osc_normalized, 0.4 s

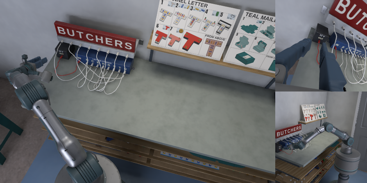R 698 454 132, 89 -25 -38, -20 -96 17, 30. Base. Camera -221 -194 1255, 57 1 -82, 13 -99 7

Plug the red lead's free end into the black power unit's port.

done
